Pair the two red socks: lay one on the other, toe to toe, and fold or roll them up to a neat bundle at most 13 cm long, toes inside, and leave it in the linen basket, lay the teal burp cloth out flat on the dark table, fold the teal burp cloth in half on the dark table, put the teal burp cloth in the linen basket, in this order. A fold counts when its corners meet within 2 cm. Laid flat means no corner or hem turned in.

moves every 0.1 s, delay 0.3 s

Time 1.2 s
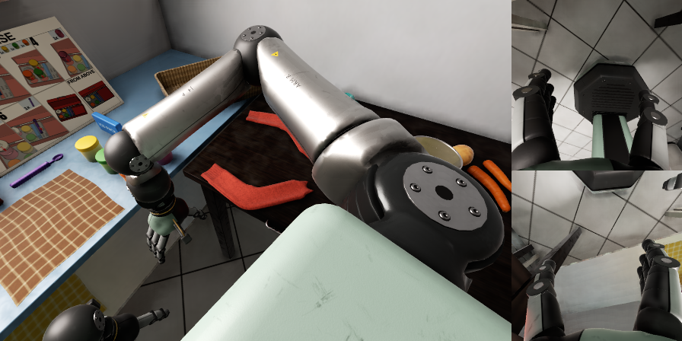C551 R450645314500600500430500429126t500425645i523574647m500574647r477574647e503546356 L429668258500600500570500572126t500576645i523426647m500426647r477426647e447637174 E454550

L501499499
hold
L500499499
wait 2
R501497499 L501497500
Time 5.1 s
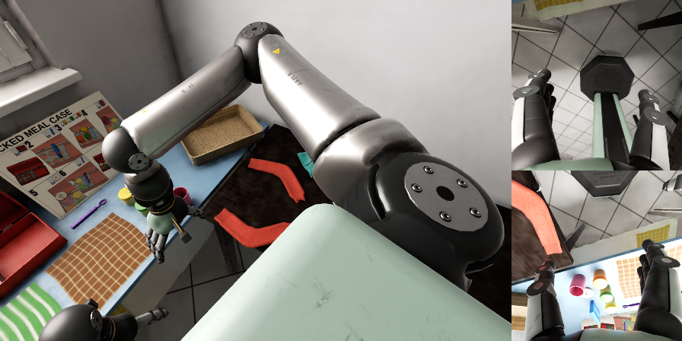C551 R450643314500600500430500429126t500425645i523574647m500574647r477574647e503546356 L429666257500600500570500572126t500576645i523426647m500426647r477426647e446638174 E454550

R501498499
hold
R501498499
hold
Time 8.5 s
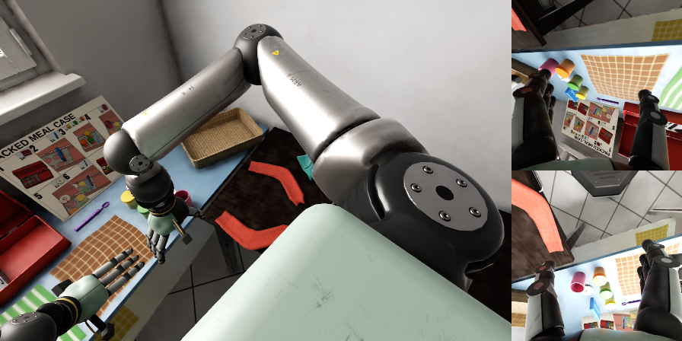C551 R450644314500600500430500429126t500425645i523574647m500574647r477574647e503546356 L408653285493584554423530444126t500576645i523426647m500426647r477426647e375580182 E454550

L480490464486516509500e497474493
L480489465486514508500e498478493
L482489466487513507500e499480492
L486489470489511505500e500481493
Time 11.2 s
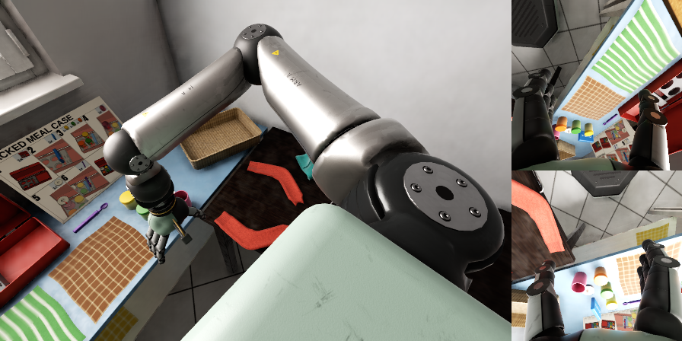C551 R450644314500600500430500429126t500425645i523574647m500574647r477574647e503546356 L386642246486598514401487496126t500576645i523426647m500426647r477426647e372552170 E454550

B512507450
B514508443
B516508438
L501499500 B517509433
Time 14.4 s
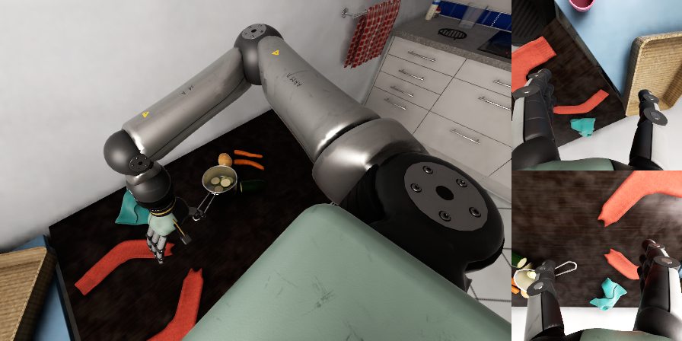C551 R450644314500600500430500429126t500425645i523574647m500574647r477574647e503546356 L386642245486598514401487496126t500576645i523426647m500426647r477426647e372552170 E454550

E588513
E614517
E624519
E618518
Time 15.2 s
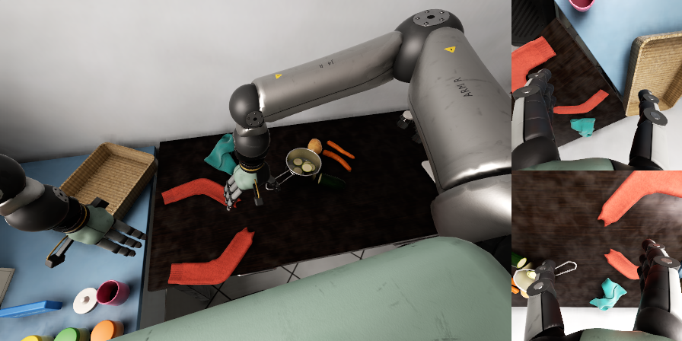C556 R505643329500600500402500480126t500425645i523574647m500574647r477574647e572544334 L413641308496598519415487552126t500576645i523426647m500426647r477426647e360551252 E488555

hold
hold
hold
hold
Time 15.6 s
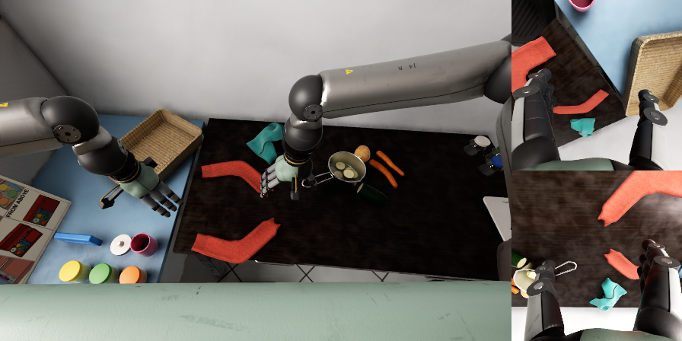C558 R524642327500600500400500500126t500425645i523574647m500574647r477574647e591543318 L431640324500598520428487568126t500576645i523426647m500426647r477426647e367550281 E500557

hold
Li500496498r500496498
Li500487494r500487494
Li500481490r500481490
Li500477486r500477486
Li500485490r500485490
Li500490492r500490492
hold
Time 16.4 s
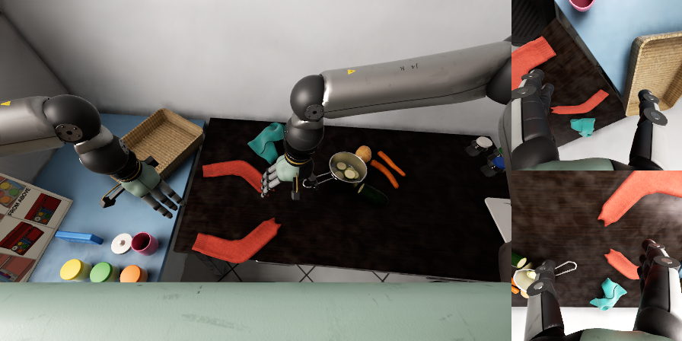C558 R525642327500600500400500500126t500425645i523574647m500574647r477574647e592543317 L431640324501598520428487568126t500576645i523414641m500426647r477414641e367550282 E500557

hold
Li500498498r500498498
Ri500504498r500504498
Ri500513494r500513494
Ri500518490r500518490
Ri500519489r500519489
Ri500516489r500516489
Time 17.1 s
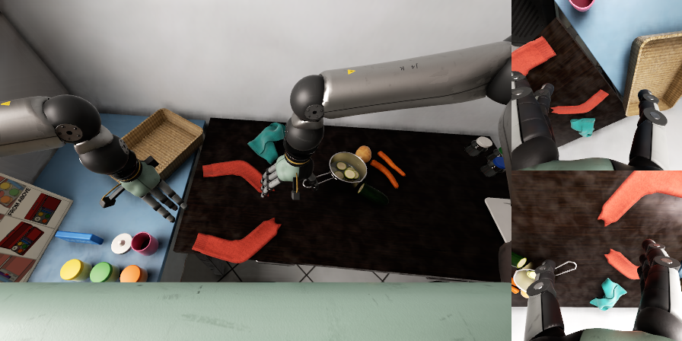C558 R525642327500600500400500500126t500425645i523574646m500574647r477574646e592543317 L431640324501598520428487568126t500576645i523399631m500426647r477399631e367550282 E500557

Ri500512491r500512491
hold
hold
R515499500504493499500t500502500m500499500e507487496 L501499502t500499500i500498498m500502500r500498498
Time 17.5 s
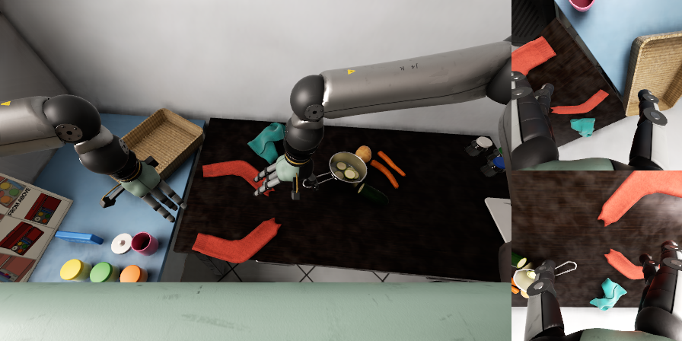C558 R525642327500600500400500500126t500424645i523596635m500574647r477596635e592543317 L431640324501598520428487568126t500576645i523399631m500426647r477399631e367550282 E500557

R529498501507487499500t500505500m500495500e520481489 L501499505t500495500m500505500
R534497502508485499500t500508500m500492500e529487485 L502499505t500492500m500508500
R534498501508484499500t500510500m500491500 L502498505t500490500m500509500
R534498500509484499500t500510500m500490500 L501498505t500490500m500510500
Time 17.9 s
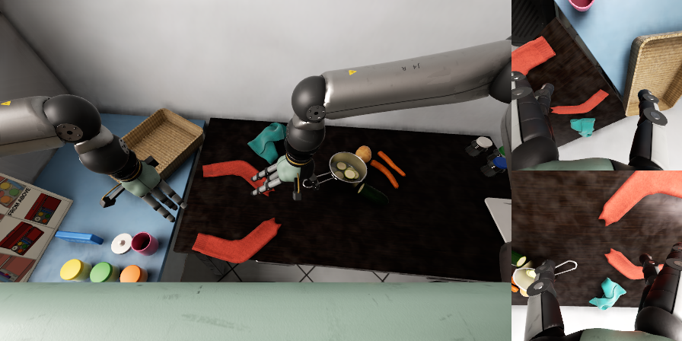C558 R527642327501600502400501496126t500425645i523603629m500573647r477603629e593541317 L431640325501598520428487568126t500575645i523399631m500427647r477399631e367550282 E500557

R534498499508484498500t500509500m500490500 L501500503t500491500m500510500
R535497498506483497500t500507499m500489499 L501500500t500493500m500511500
R536498496503483497500t500506499m500489499 L500499497t500494500m500511500
R538498494501483497500t500506500m500489500 L500499494t500494499m500511500
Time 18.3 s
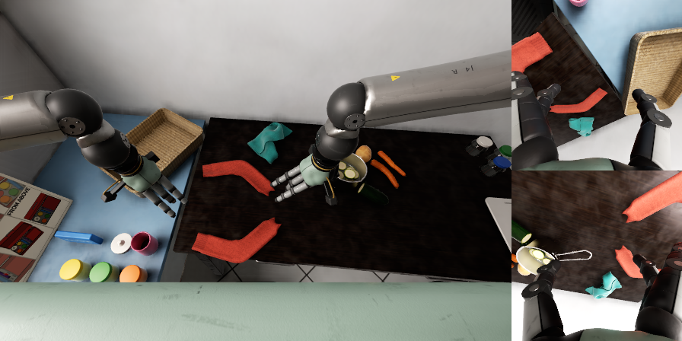C558 R542641328500599514404504473109t500436645i523603629m500562647r477603629e606537309 L431639328500598520428487568109t500565646i523400632m500438647r477400632e367550283 E500557

R538498492500483496500t500507500m500489500 L501499493t500493499m500511500
R536498492500483496500t500508500m500489500 L501499492t500492499m500511500
R534498492500484497500t500509500m500489500 L500499492t500492500m500511500
R521498495500490498500t500509500m500489500 L500499494t500491500m500512500
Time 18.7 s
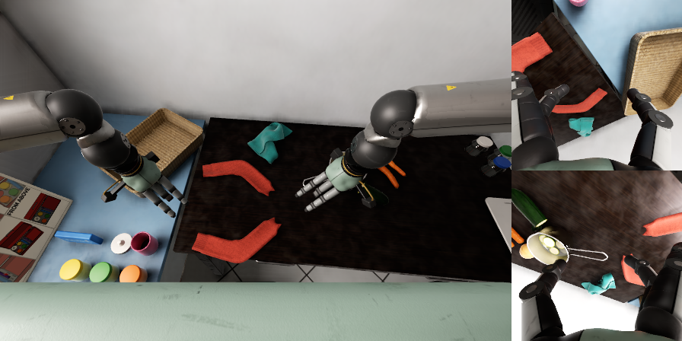C558 R558640327500598520414510449088t500443645i523603629m500549646r477603629e622538296 L431640327501598520428487568088t500557646i523400632m500451647r477400632e367550283 E500557

R507499497t500509500m500489500 Lt500491500m500512500
Rt500509500m500490500 Lt500491500m500507500
Rt500509500m500495500 Lt500491500m500505500
Rt500509500m500496500 L499500499500501500500t500491500m500504500
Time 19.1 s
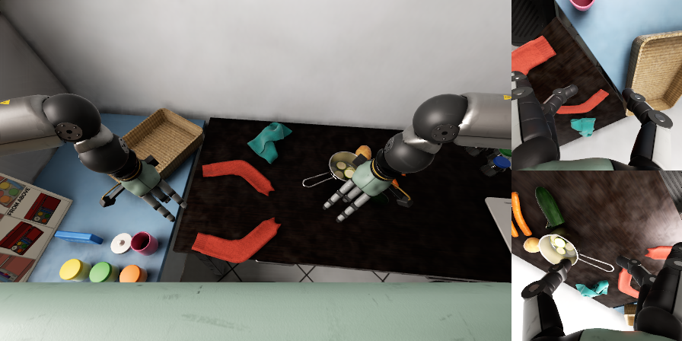C558 R571640324499598520428513432066t500452645i523603629m500535646r477603629e632540283 L431639325500598520428486568066t500548645i523400632m500465647r477400632e366550282 E500557

Rt500510499 Lt500489500
Rt500511499 Lt500489500
R501499499t500505499i500499501m500491498r500499501 Lt500495499i500498498m500510498r500498498
Rt500501500m500499500 Lt500499500m500501500
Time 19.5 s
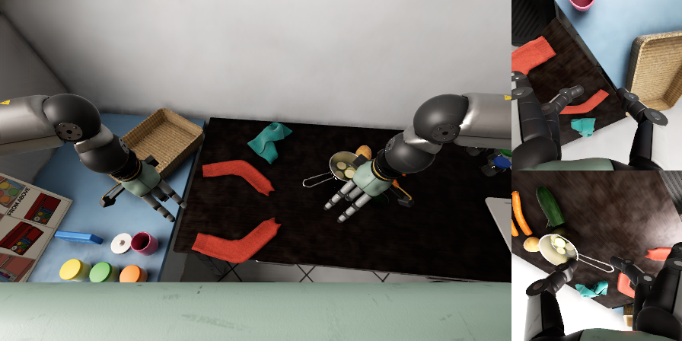C558 R571640324500598520428513432047t500462645i523603629m500527646r477603629e633540282 L431640325501598520428487569047t500538645i523400632m500473647r477400632e367550282 E500557

Rt500502500 Lt500497500r500497497
Rm500499500 Li500496496
Rt500508499i500498502m500489497r500498502 Li500496496m500498500
R493504498499496499500t500502500i500500499m500502500r500500499 L504503497499502501500r500497497
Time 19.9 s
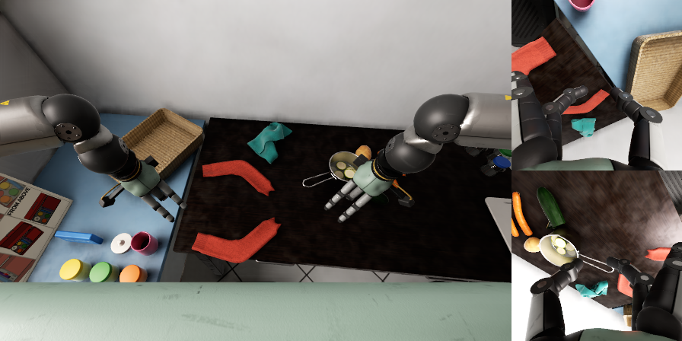C558 R571640324500598520428513432034t500470644i523602629m500521646r477602629e633540282 L431640325501598520429487569033t500530645i523401632m500479646r477401632e366550282 E500557

R479511496496489499500 L511511492496505501500m500499500e509501515
R469517495494485499500t500499501i500502498r500502498 L515517489494507501500e513497521
R466518496494484498500i500502498r500502498 L516518489494508501500r500497498e515500521
R466518495495483498500 L516518488494508501500e515505520
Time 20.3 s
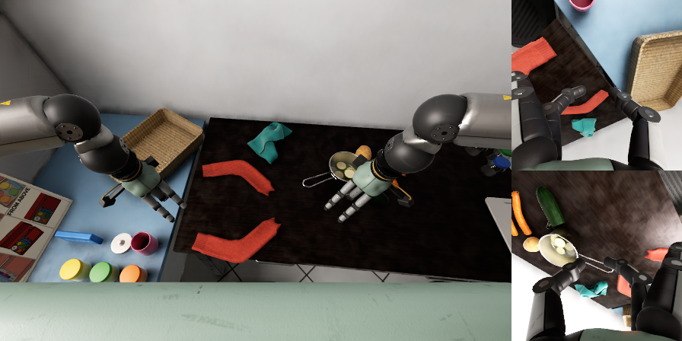C558 R570640324500598519430513430026t500474644i523601631m500518645r477601631e632540284 L431640324500598519430487570034t500527645i523401632m500476647r477401632e367551283 E500557

R466517494494483499500 L516518487493508501500r500497497
R467517494494484499500 L516517487494508501500
R467517494494483498500i500503498r500503498 L516517487494509501500
R466518494495483499500 L517518487495509500500
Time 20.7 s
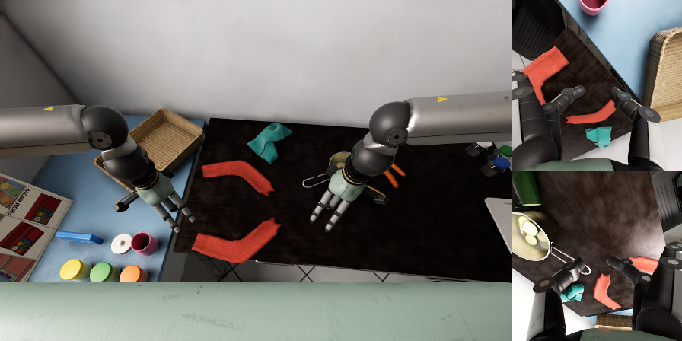C558 R556649322499600510449508414034t500473645i523599633m500525646r477599633e619542299 L439649319500599510438492578034t500527645i523401632m500475647r477399631e373551291 E500557

R466519495498483500500i500504496r500504496e463511522 L517519488497509500500
R465519494500482500500 L517519487499509500500
R465519493500482500500 L517519486500509500500
R466519493500482500500 L517519486500509500500
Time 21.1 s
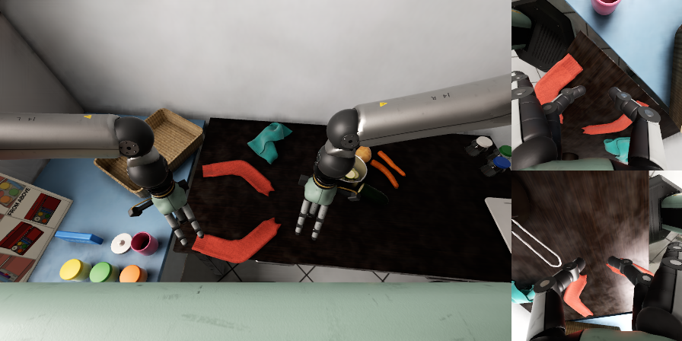C558 R541657320500600501472501404034t500473645i523600632m500525646r477600632e604547311 L446656314500600501449499586034t500527645i523401632m500475647r477398629e380556299 E500557

R465519494500482500500 L518518486500509500500
R465518494501482501500 L518518487501509500500
R465519493501482501500 L518519486501509500500
R475514495500487500500 L513514489500506500500
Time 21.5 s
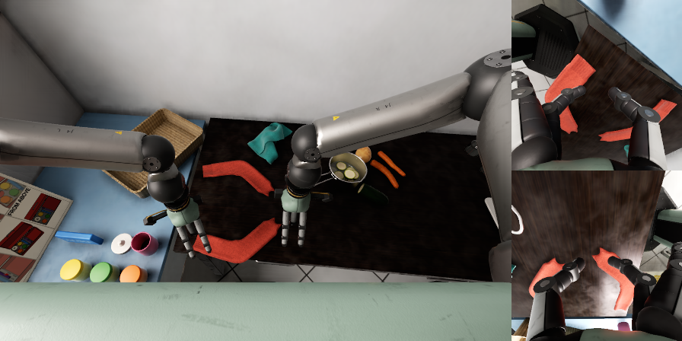C558 R526666317500600500500500400034t500473645i523602629m500525646r477602629e587553319 L453666308500600500462500592034t500527645i523401632m500475647r477398629e388562304 E500557

R488506497500494500500 L507506495500503500500
hold
R501499499
hold
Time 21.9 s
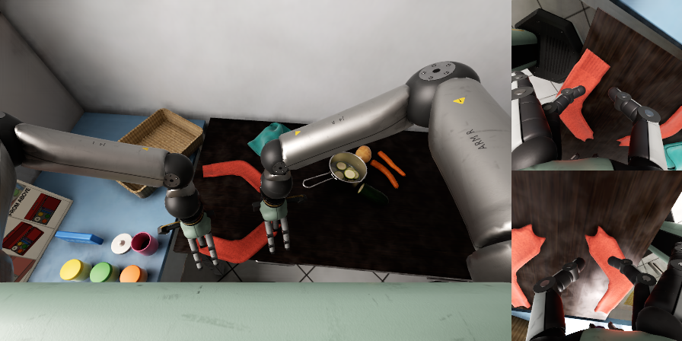C558 R512674315500600500524500403034t500473645i523602629m500525646r477602629e572559322 L460673303499600500473500596034t500527645i523401632m500475647r477398629e395569308 E500557

L500499499
hold
hold
R501511503500499500500 L499512500e500503500
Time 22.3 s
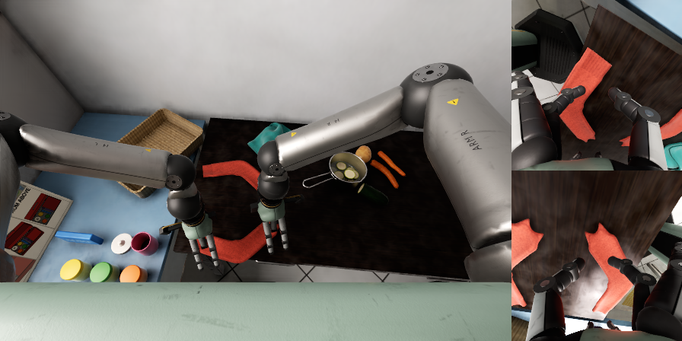C558 R511674315500600500525500403034t500473645i523602629m500525646r477602629e571560322 L460674303499600500474500597034t500527645i523401632m500475647r477398629e395570308 E500557

R502523507 L497524501500501499500
R502525506 L497525502
R502521503e496513498 L498521501
R501516501e496509499 L499516499500500500500
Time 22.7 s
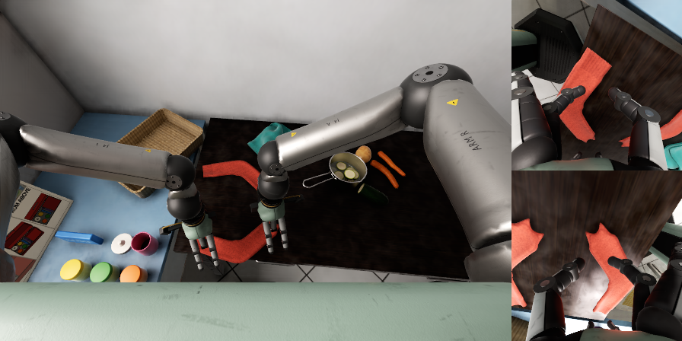C558 R511676316500600500526500403034t500473645i523602629m500525646r477602629e571561322 L460676303499600500474500596034t500527645i523401632m500475647r477398629e395570308 E500557

R500512499e497507499 L500512499
R501507498 L501507499
R501502499 L501502499
hold
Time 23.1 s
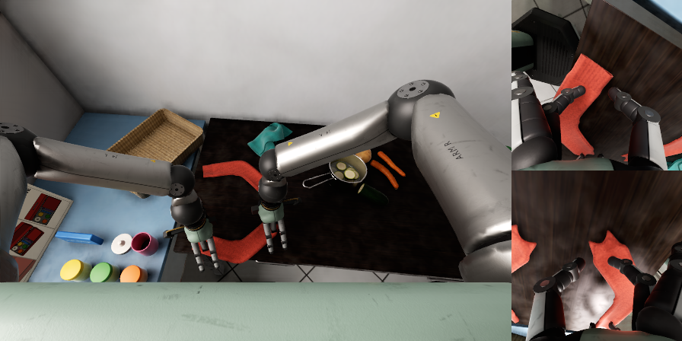C558 R512685318500600500526500403034t500473645i523602629m500525646r477602629e569566321 L459686304500600500475500597034t500527645i523401632m500475647r477398629e396575306 E500557

Rm500501501
Lm500498501
R500502500
R500504499m500501501 Lt500499500
hold
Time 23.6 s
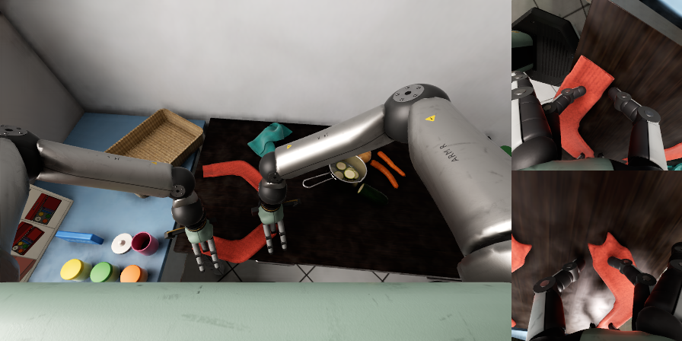C558 R512688318500600500526500403034t500473645i523602629m500524646r477602629e569568322 L459687304500600500475500597033t500527645i523401632m500476646r477398629e396576306 E500557

Rm500502502 Lm500497502
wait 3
Rt500503500m500498501 Li500497497m500499501
R501502500t500505499i500499501m500495500r500499501 Lt500495499i500498498m500506499r500501501
Rt500512497i500496503m500485496r500496503 Lt500488497i500500499m500516495r500505504
R500501500t500519493i500494505m500473489r500494505 Lt500480493i500502502m500528489r500506505
R500501499t500521492i500494505m500471487r500494505 Lt500480493i500504503m500526489r500506505
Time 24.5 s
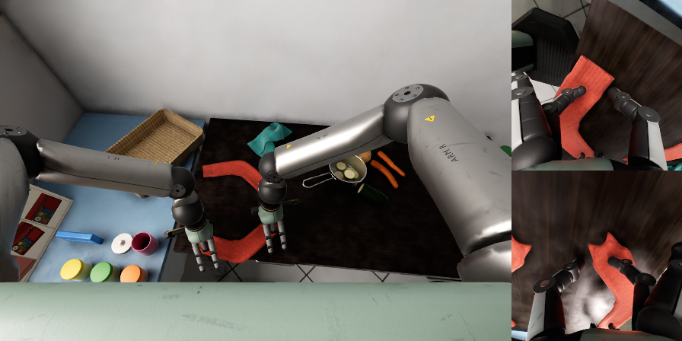C558 R512688318500600500526500403034t500473645i523602629m500524646r477602629e568568322 L459687304500600499475501597032t500526645i523401632m500476646r477398629e396576306 E500557

Rt500514495i500494505m500485494r500494505 Lt500488496i500505504m500512496r500506505
Rt500505500i500494505m500498502r500494505 Lt500495499i500505504m500503501r500507505
Rt500499502i500493504m500506505r500493504 Lt500498500i500505504m500499502r500507505
Rt500497502i500493504m500508505r500493504 Lt500499501i500503502m500498502
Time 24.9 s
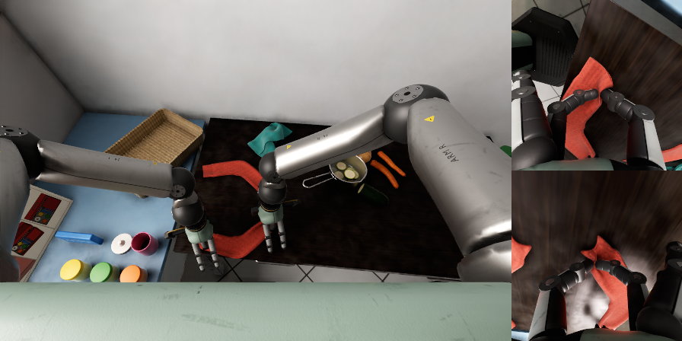C558 R512688318500600500526500403000t500487641i523597633m500504639r477597633e568568321 L459688304500600500475500597000t500513641i523405635m500496639r477403634e396576306 E500557

Rt500498502i500494503r500494503 Lt500500501i500498499m500496502r500499500
Rt500500501i500501500m500502501r500501500 Lt500504503i500486489m500492505r500487490
Rt500504499i500501500m500497499r500501500 Lt500504502m500495503
Ri500497502m500496499r500497502 Lt500499500i500492494m500502500r500493494
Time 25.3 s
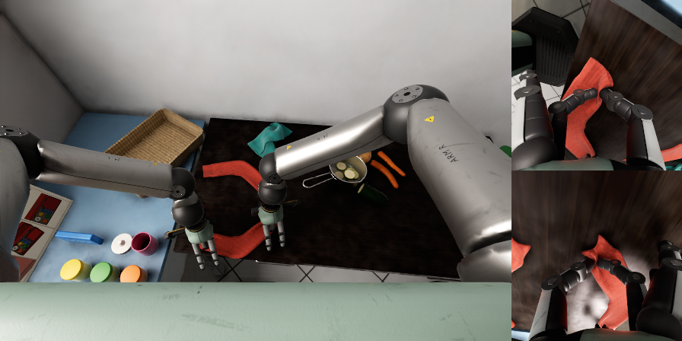C558 R512688318500600500526500403003t500487643i523589639m500508644r477589639e568568321 L459688304500600500475500597001t500513642i523411640m500494642r477410639e396576306 E500557

Ri500494503r500494503 Lt500494498i500502502m500509497r500502502
Rt500503499i500496502m500497499r500496502 Lt500493497i500507505m500510496r500506505
Rt500507498i500498501m500491496r500498501 Lt500489496i500506505m500515493r500506505
Rt500512495i500498501m500484492r500498501 Lt500487495i500506505m500518491r500506505
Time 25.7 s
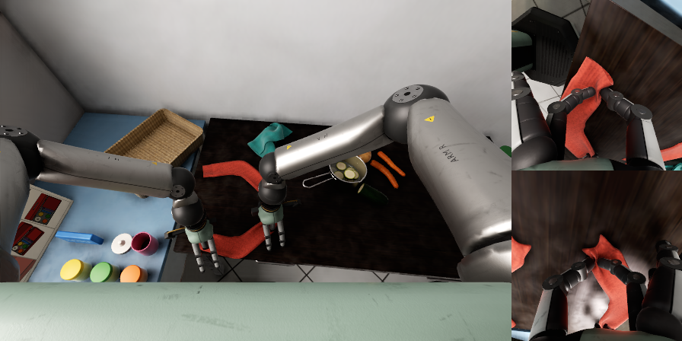C558 R512688318500600500526500403001t500488643i523588640m500508644r477588640e568568321 L459687304500600500475500597005t500514644i523399631m500491645r477399631e396576306 E500557

Rt500517491i500497502m500476486r500497502 Lt500482492i500507505m500524486r500506504
Rt500518491i500496502m500475485r500496502 Lt500481491i500505504m500525485
Ri500496502m500475485r500496502 Lt500481490i500503502m500526484r500503502
Li500503502
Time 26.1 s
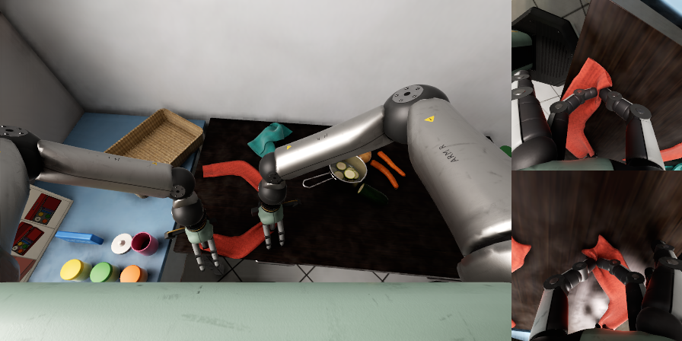C558 R512688318500600500526500403000t500490643i523584642m500507643r477584642e568568321 L459688304500600500475500597000t500512643i523405636m500494643r477405636e396576306 E500557

Rt500518491i500498501m500475485r500498501
R501498500i500498501r500498501 L501498499
R501489502 L501490501
R500480504m500474485 L501480505
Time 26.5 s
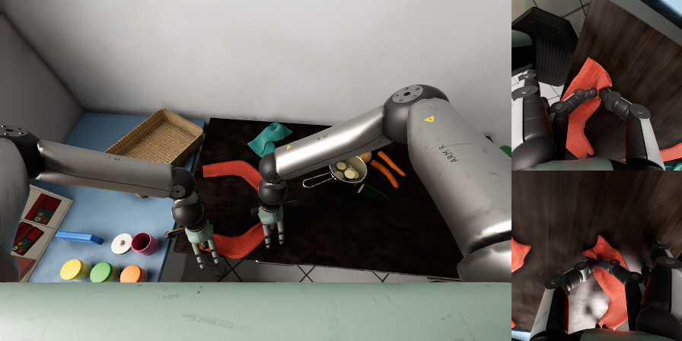C558 R512688318500600500526500403000t500491643i523579644m500506643r477579644e568568321 L459688304500600500475500597000t500511643i523411640m500494643r477414642e396576306 E500557

R500476503 L500476506
R500475503 L499476506
R498470502500504500500t500518490m500474484 L499471509500504500500
R496466501500508500500 L498466513500508500500
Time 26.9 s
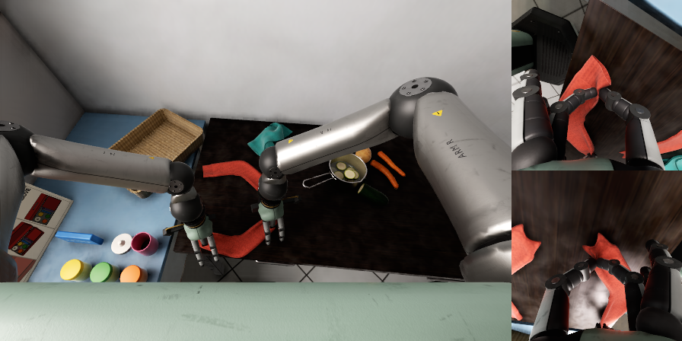C558 R511682319500600500526500403000t500492643i523578645m500506644r477578645e570565322 L459682305501600500475500597000t500511643i523413641m500494643r477414642e395574306 E500557

R495465501500509500500e501477502 L497463515500509500500
R494466500500510500500 L496464517500510501500e496472503
R492470501500511500500 L495469521500511501500e500474503
R492476503500513500500 L495475526499513500500
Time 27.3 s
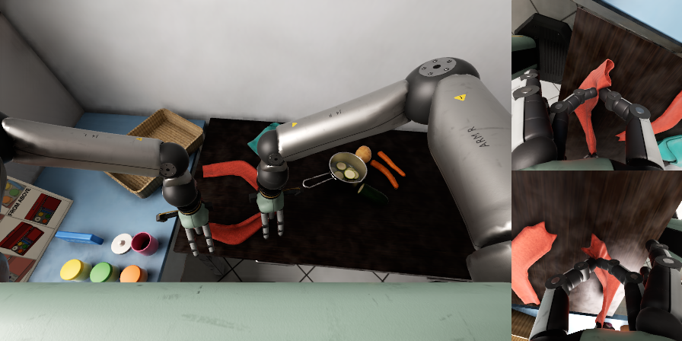C558 R510669320500600500518500402000t500491643i523578645m500505644r477578645e572558322 L458669310501600500482500598000t500511643i523413641m500494643r477414642e393566307 E500557

R491484505500515500500 L495484531499515500500
R490491505500516500500t500517491 L494492534500516500500
R491495506499517500500 L493496535500517501500
R490497507500517500500m500476485 L493497536501517501500
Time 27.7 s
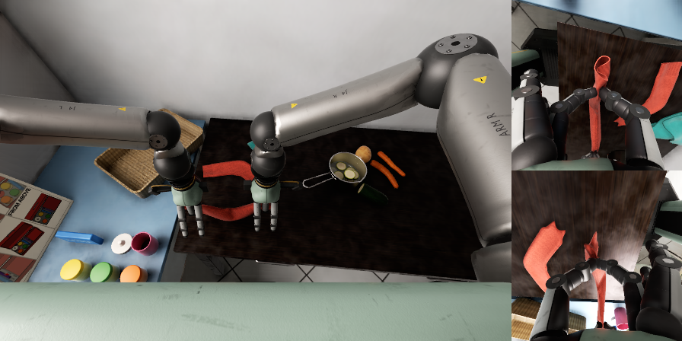C558 R506657322500600501500501400000t500493642i523578645m500503643r477578645e571550323 L456656321501600499501501600000t500511643i523413641m500494643r477413642e391555308 E500557

R490498507500517500500t500496502i500525484m500505503r500525484 L494497535501517500500
R490497506500516500500t500500502m500501503 L494497534500516500500
R495498503500510500500t500501502 L496498520500510500500
Rt500503501m500498501 L499499507
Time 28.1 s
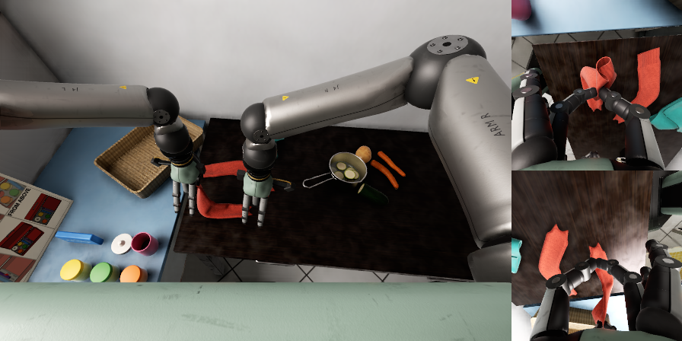C558 R502655325500600500475500403000t500492643i523579645m500504644r477579645e568550323 L453655337500600499526501597000t500511643i523413641m500494643r477413642e393552309 E500557

Rt500506497i500501499m500491496r500501499
Rt500515492i500497502m500477488r500497502
R500499499t500522487i500494505m500467479r500494505
Rt500522487i500494505m500468478r500494505
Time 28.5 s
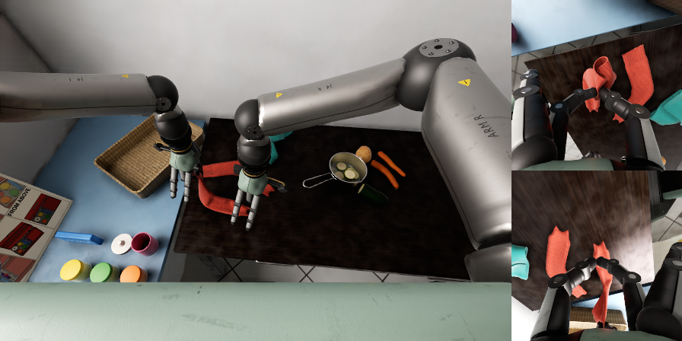C558 R500655326500600500463500407000t500491646i523602630m500506647r477602630e566551323 L451654344500600499538501593000t500511643i523413641m500495643r477413642e395551310 E500557

Ri500494505m500468479r500494505
Rt500521488i500494505r500494505
Ri500493505r500493505
Ri500494504r500494504
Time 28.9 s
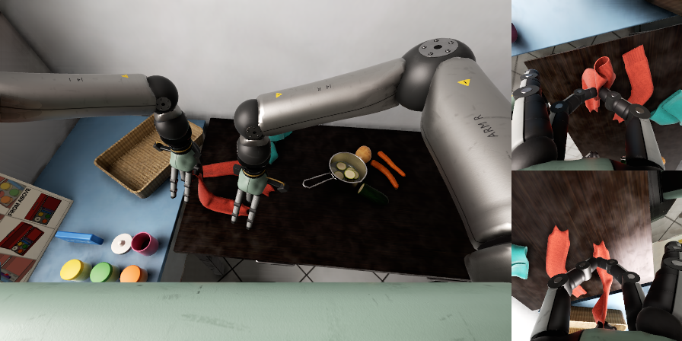C558 R500655326500600500463500407000t500493644i523596634m500504646r477596634e566551323 L451654344500600499537500593000t500511643i523413641m500495643r477413642e395551310 E500557

Ri500497502r500497502
R499502500t500519489m500471481
R495510502t500506495i500505497m500486491r500505497
R491516503t500488500i500508494m500510499r500508494
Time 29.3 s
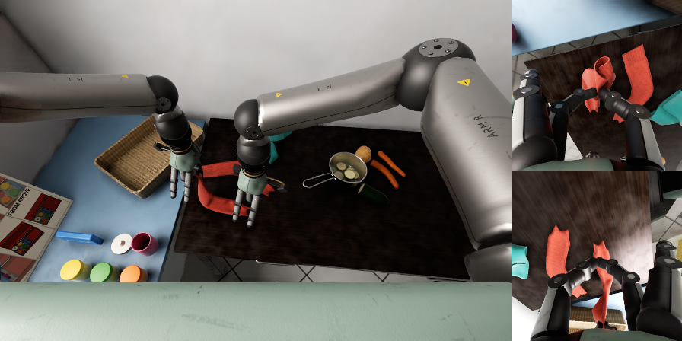C558 R500655326500600500463500407000t500493644i523589640m500504646r477589640e566551323 L451654344500600499537500593000t500511643i523413641m500495643r477413641e395551310 E500557

R489518504t500484501i500508494m500522501r500508494
R488517504t500482501i500507494m500522502r500507494
R489517504t500486501i500507494r500507494
R489517504
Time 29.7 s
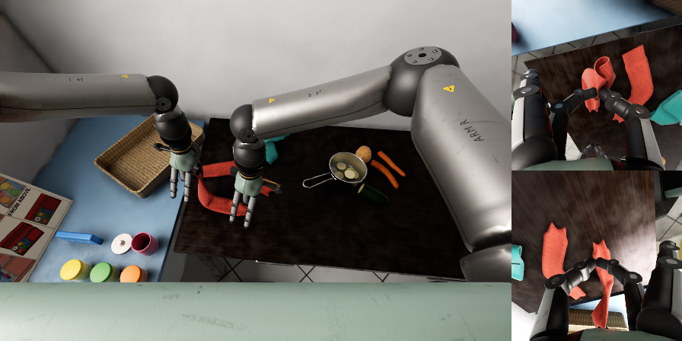C558 R497660328500600500463500407001t500488644i523594636m500508644r477594636e562554323 L451654344500600499537500593000t500511643i523413641m500495643r477413641e395551310 E500557

R488518504
R489517504
R489517504
R491514504501500501500
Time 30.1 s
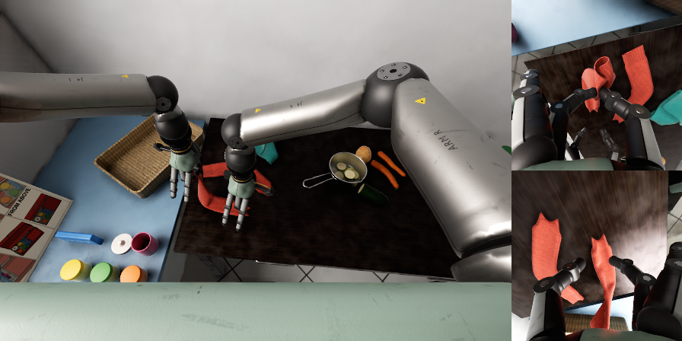C558 R491668330500600500463500407036t500473645i523602630m500527647r477602630e556560323 L451654344500600499537500593000t500511643i523413641m500495643r477413641e395551310 E500557

R496507501
R500501499
hold
hold
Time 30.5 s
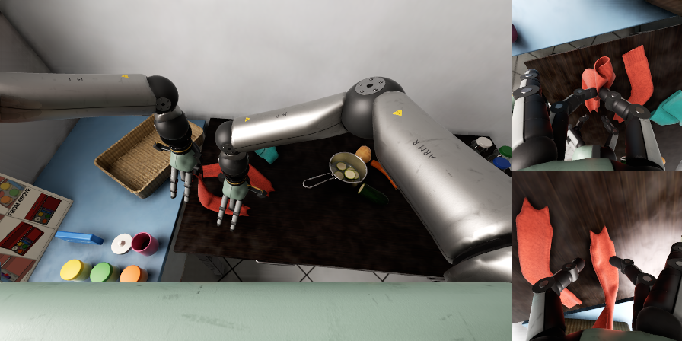C558 R487675332500600500463500407038t500472645i523602630m500527647r477602630e550565321 L451654344500600499537500593000t500511643i523413641m500495643r477413641e395551310 E500557

R501512500
R501524501
R501525500
R501519500500500500500e490510497
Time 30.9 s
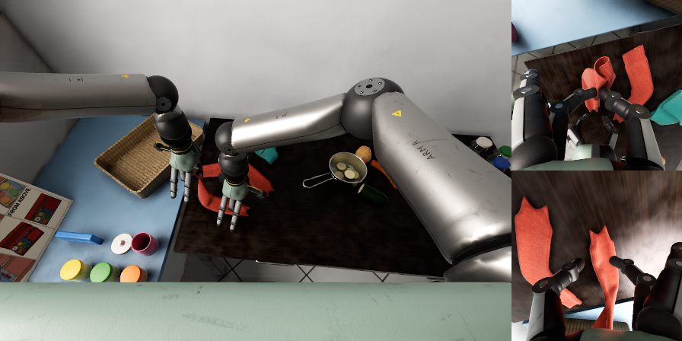C558 R486676332499600501463500407038t500472645i523602630m500527647r477602630e549565322 L451654344500600499537500593000t500511643i523413641m500495643r477413641e395551310 E500557

R501516499 Le502498503
R501512499
R501506499
R502504500
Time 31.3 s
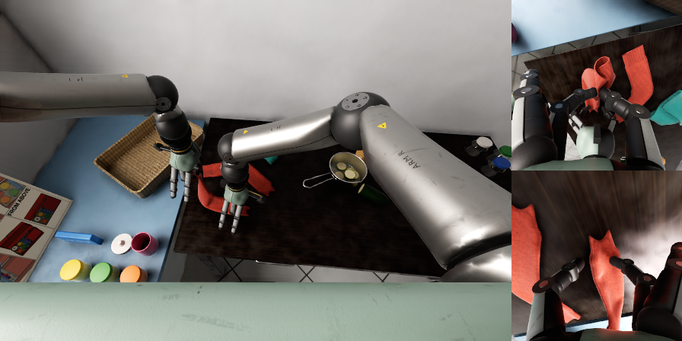C558 R487686333500600500463500407038t500472645i523602630m500527647r477602630e547571320 L451654344500600499537500593000t500511643i523413641m500495643r477413641e395550310 E500557

hold
hold
hold
R501503499t500502500m500499501 L501499499
R501501499m500498500
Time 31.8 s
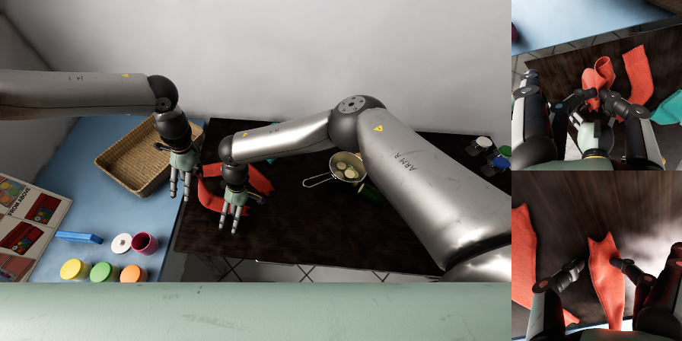C558 R486687333500600500463500407037t500472645i523602630m500527646r477602630e546572320 L451654345500600499537500593000t500511643i523413641m500495643r477413641e395550311 E500557

Rt500509498i500497503m500487497r500497503
Rt500517494i500494505m500475491r500494505
Rt500523491i500494505m500468486r500494505
Rt500516495i500494505m500482494r500494505
Rt500506500i500494505m500498502r500494505
Rt500503501i500493505m500501503r500493505
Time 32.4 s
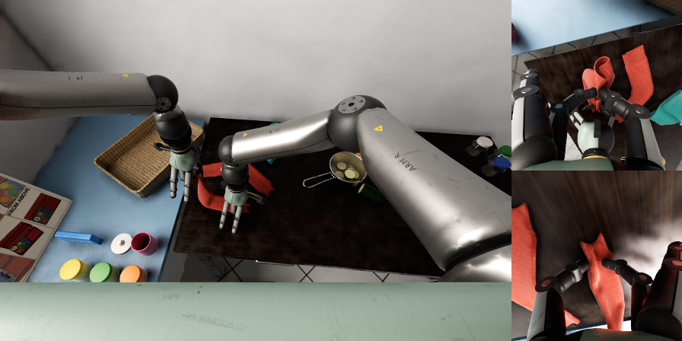C558 R487688333500600500463500407009t500483642i523598633m500510640r477598633e546572319 L451654344500600499537500593000t500511643i523413641m500495643r477413641e395550310 E500557

Rt500502501i500496502m500502503r500496502
R501499500t500498501i500504497m500506503r500504497
Rt500493502i500510493m500510504r500510493
Rt500492503i500511492m500511504r500511492
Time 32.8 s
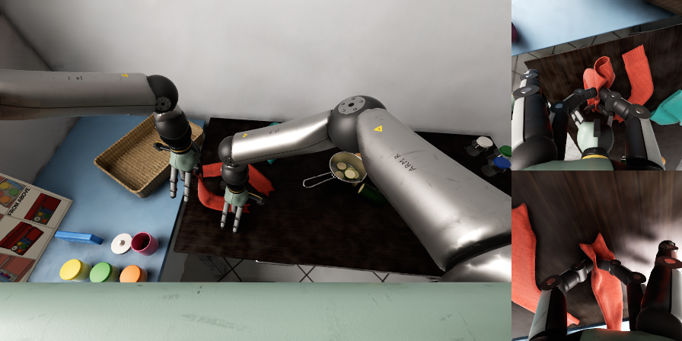C558 R487688333500600500463500407001t500488642i523591639m500506641r477591639e546572319 L451654344500600499537500593000t500511643i523413641m500495643r477413641e395550310 E500557

Rt500492503m500510504
Rt500493502i500504496m500509503r500504496
Rt500499500i500502498m500502501r500502498
Rt500505499i500498502m500495499r500498502
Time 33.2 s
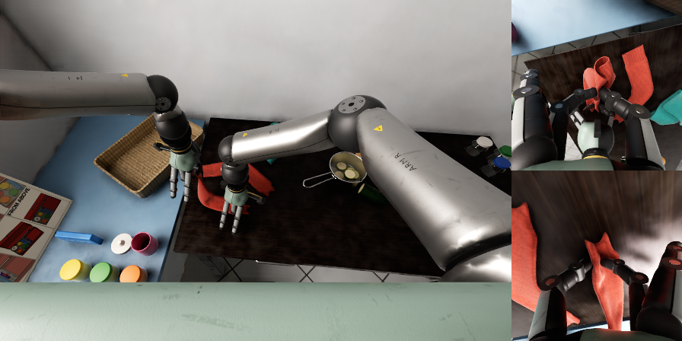C558 R486687333500600500463500407013t500483644i523600632m500514645r477600632e546572319 L451654344500600499537500593000t500511643i523413641m500495643r477413641e395550310 E500557

Rt500511496i500494505m500487495r500494505
Rt500517493m500477489
Rt500517493i500494505m500477489r500494505
Rt500512495i500494505m500485493r500494505
